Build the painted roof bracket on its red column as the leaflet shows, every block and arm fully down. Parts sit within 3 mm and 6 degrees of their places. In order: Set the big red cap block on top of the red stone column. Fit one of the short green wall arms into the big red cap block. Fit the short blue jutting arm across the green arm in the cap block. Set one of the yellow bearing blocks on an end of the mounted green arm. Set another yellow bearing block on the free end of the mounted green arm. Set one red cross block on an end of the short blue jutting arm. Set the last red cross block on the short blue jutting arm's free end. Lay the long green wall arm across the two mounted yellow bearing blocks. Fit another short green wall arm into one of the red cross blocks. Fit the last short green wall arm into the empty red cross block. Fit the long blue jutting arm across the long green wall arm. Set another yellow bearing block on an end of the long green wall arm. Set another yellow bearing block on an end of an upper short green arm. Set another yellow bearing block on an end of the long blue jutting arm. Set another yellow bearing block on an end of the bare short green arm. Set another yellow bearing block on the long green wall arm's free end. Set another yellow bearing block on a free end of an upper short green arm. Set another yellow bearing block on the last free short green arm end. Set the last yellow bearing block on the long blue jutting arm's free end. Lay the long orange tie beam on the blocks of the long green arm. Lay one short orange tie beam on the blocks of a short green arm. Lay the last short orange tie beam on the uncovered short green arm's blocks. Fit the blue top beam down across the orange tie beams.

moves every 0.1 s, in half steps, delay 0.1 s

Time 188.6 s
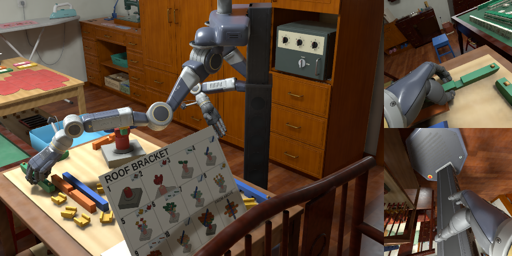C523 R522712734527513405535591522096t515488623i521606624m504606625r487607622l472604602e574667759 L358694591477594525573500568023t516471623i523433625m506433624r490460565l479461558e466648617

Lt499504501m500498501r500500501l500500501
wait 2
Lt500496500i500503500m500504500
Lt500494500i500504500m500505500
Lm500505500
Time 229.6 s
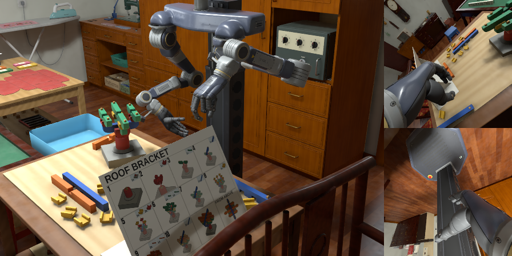C523 R484712738592513463504591541096t515488623i521606624m504606625r487607622l472604602e496667794 L509638587498600500583501555028t514475624i524432625m506431625r490459566l479462559e591617637

L601506423500490498500e513506519
L592522432498492498500e507512514
L578540443498494498500e503520510
L565560453500494498500e501528510
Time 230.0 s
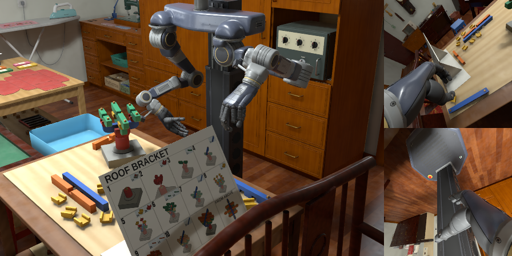C523 R484712738592513463504591541096t515488623i521606624m504606625r487607622l472604602e496667794 L533643569499600500579501561028t514475624i524432625m506431625r490459566l479462559e595621642

L552576462500494498500
L536586471
L523588482498498498500
L512588493e493544515
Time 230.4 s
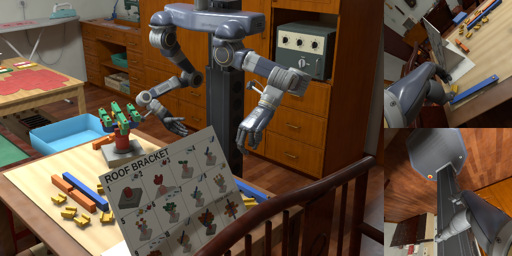C523 R484712738592513463504591541096t515488623i521606624m504606625r487607622l472604602e496667794 L542661562500600500578500563028t514475624i524432625m506431625r490459566l479462559e593631644

L504586500e493540517
L500576502e493534513
L498562502
L500542502
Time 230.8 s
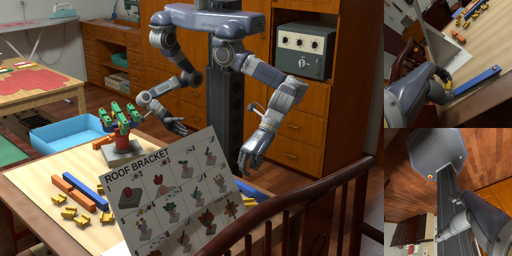C523 R484712738592513463504591541096t515488623i521606624m504606625r487607622l472604602e496667794 L542678562500600500577500563028t514475624i524432625m506431625r490459566l479462559e591638647

L500524502
L500510502
hold
hold
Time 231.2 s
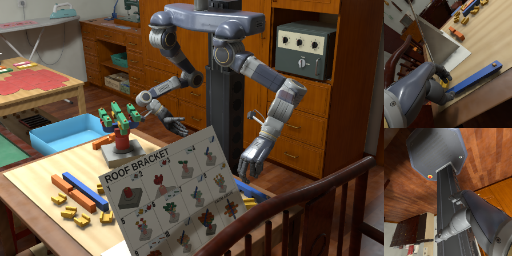C523 R484712738592513463504591541096t515488623i521606624m504606625r487607622l472604602e496667794 L542682562500600500577500563028t514475624i524432625m506431625r490459566l479462559e591640648

L498506502
L498516502
L498528502
L500532502
L500530502
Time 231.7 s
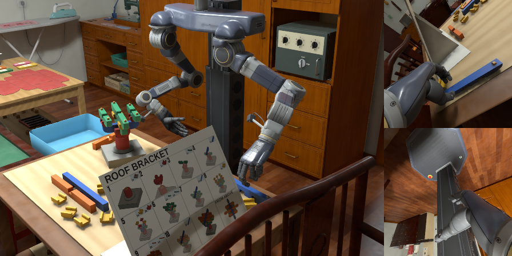C523 R484712738592513463504591541096t515488623i521606624m504606625r487607622l472604602e496667794 L542687562500600500577500563028t514475624i524432625m506431625r490459566l479462559e590643648

L498526502
L498522502
L500516502500498500500
L500508502e502498500
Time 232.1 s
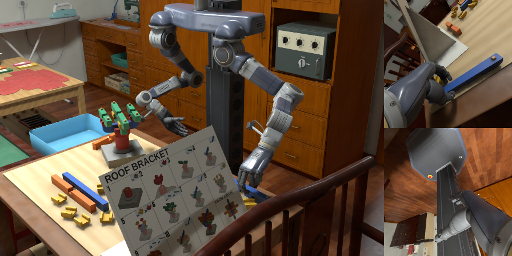C523 R484712738592513463504591541096t515488623i521606624m504606625r487607622l472604602e496667794 L542693562500600500577500563028t514475624i524432625m506431625r490459566l479462559e588646649

L500502502
hold
hold
Lt501496500i500503500m500504500
hold
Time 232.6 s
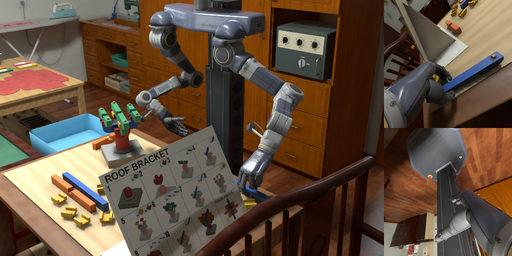C523 R484712738592513463504591541096t515488623i521606624m504606625r487607622l472604602e496667794 L542693562500600500577500564028t514475624i524432625m506431625r490459566l479462559e589645649

Li500503500m500504500
Lt500497500i500503500m500504500
Lt500497500i500503500m500504500
Li500503500m500504500
Lt500502500i500504500m500499500
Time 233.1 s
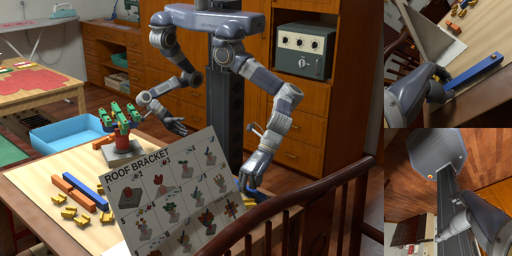C523 R484712738592513463504591541096t515488623i521606624m504606625r487607622l472604602e496667794 L542693562500600500577500564018t515470624i524437625m506437625r490459566l479462559e589645649

hold
Lt501491498i499502499m500504498r500500499l500499500
Lt502481495i498506498m500510497r500500497l501499498
Lt502474491i498510496m499513495
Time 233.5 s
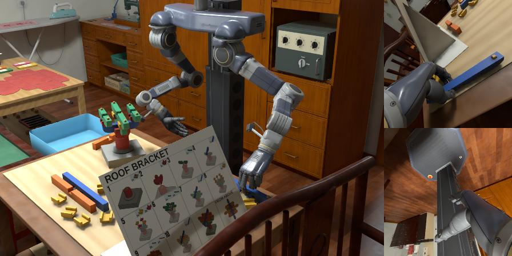C523 R484712738592513463504591541096t515488623i521606624m504606625r487607622l472604602e496667794 L542693562500600500577500564016t515469624i523438625m506438625r490459565l479461559e589645649

Li498512496r500500497l501499497
L500492502i498513496m499513495r500500497
L500484502l500500498
L500468502r500500497l500500498
